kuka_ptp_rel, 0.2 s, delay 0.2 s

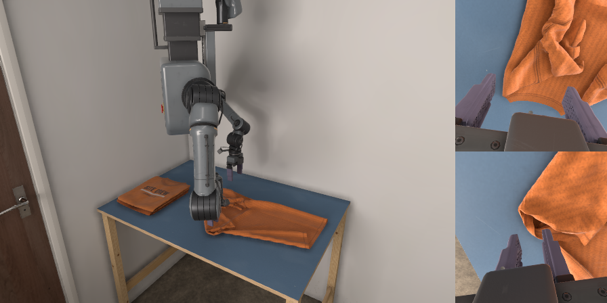R joints -7 33 -73 114 -13 -80 -47, 85 -65 79, 0 0 -100, 71 71 0, 30. L joints 51 54 -96 120 -66 -38 104, 262 233 152, 0 0 -100, -71 -70 0, 91. Torso joints 635. Base. Camera -95 -1247 892, 20 91 -37, 98 -22 -1

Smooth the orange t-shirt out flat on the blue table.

R: PTP_REL {A1 -2.21, A2 -2.23, A3 4.99, A4 0.06, A5 -1.89, A6 -1.40, A7 -2.78}
R: GRIP(38.9)
